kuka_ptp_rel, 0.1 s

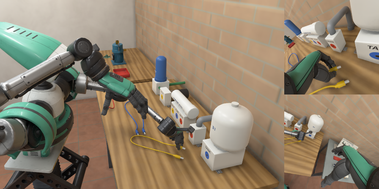R joints 17 124 34 117 -62 78 -139, 386 -244 436, 0 0 -100, 100 0 0, 96, tips 15 -12 123, 21 106 124, 4 106 125, -13 107 122, -28 104 102. L joints 86 7 -92 61 45 -98 127, 627 73 41, 16 -1 -99, -35 -94 -5, 10, tips 15 -33 124, 24 -57 126, 6 -59 125, -10 -41 59, -21 -40 53. Torso joints 240. Base. Camera 438 -841 793, 1 89 -45, 100 -1 -1

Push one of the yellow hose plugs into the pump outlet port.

L: PTP_REL {A1 1.10, A2 3.03, A3 1.38, A4 3.83, A5 0.58, A6 -2.22, A7 0.13}
L: GRIP(0.0)
